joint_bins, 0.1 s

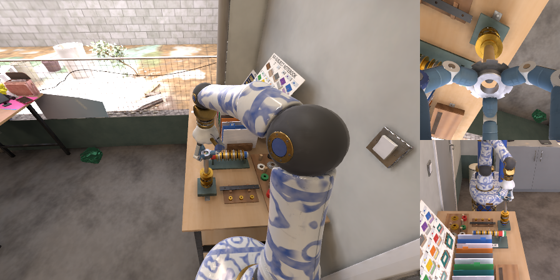R joints 3 16 25 97 -7 69 -61, 472 139 246, 0 1 -100, 8 100 1, 30, tips 0 -24 132, 20 11 132, -19 11 131. Torso joints 505. Base. Camera 23 147 735, 74 -4 -68, -5 -100 0

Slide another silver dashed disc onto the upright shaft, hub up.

128 128 128 129 128 127 128 27 128 128 128 128 128 128 128 128 128 128 128 128 128
